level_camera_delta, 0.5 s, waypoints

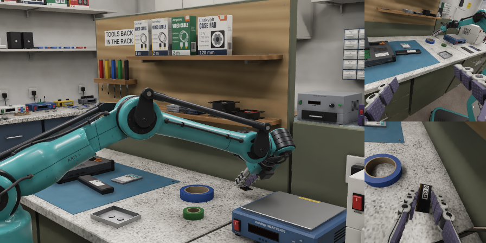R 198 417 1324, -28 66 70, 93 0 37, 29. L -697 271 1277, 93 33 15, 27 -36 -89, 116. Camera 471, 0 16 99, 100 1 0

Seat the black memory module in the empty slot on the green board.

R323462578496493499471 L500500500500500500500
